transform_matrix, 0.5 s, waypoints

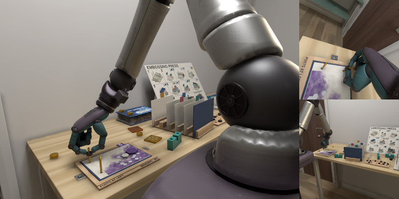R 463 79 36, -5 4 -100, 40 92 2, 4, tips 18 32 106, 18 59 108, 6 43 69, -10 41 61, -21 40 55. Base. Camera -23 296 298, 71 -67 -21, -69 -72 -3
matrix: -0.915 0.399 -0.050 0.463 0.397 0.917 0.040 0.079 0.062 0.017 -0.998 0.036; gripper: 0.004; thumb: 0.018 0.032 0.106; index: 0.018 0.059 0.108; middle: 0.006 0.043 0.069; ring: -0.010 0.041 0.061; little: -0.021 0.040 0.055
base: 0.000 0.000 0.000

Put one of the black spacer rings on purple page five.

matrix: -0.916 0.399 -0.049 0.463 0.397 0.917 0.039 0.079 0.061 0.016 -0.998 0.011; gripper: 0.001; thumb: 0.018 0.034 0.105; index: 0.018 0.056 0.107; little: -0.021 0.040 0.056
